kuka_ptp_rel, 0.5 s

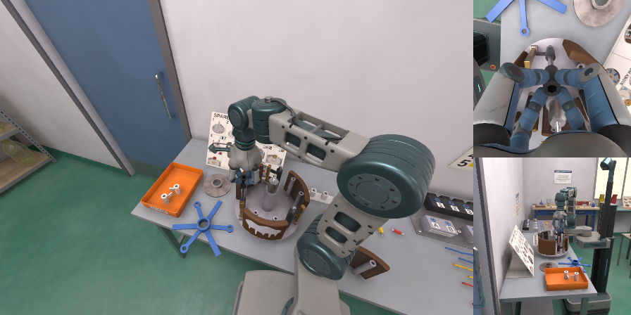R joints -3 -57 -4 106 4 77 88, 391 269 255, 2 1 -100, 84 -54 1, 19, tips 0 -19 157, 19 0 157, 0 20 158, -20 0 157. Torso joints 586. Base. Camera 18 186 740, 68 20 -71, 28 -96 0

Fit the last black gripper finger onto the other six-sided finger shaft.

PTP_REL {A1 0.21, A2 -0.16, A3 0.33, A4 1.49, A5 -0.42, A6 -1.81, A7 0.38}
GRIP(4.9)
